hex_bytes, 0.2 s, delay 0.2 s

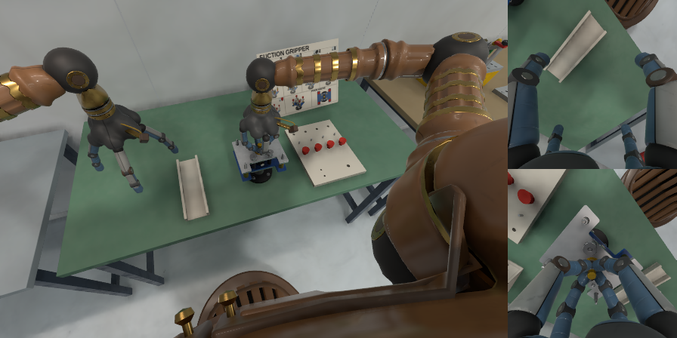R 21 601 499, 0 100 1, -96 0 -29, 9, tips 0 -15 178, 14 -1 177, 0 14 177, -15 -1 177. L -354 525 393, 0 100 0, 30 0 -95, 195, tips 0 110 179, 110 0 179, 0 -110 179, -109 0 179. Camera 769, 0 83 56, 100 0 0

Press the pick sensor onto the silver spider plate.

7F67FC7A28057F97C6FFF80076585B8C07F48818008DA88F73E7F38838027F4806800800800000800800800800800800800800800800800800
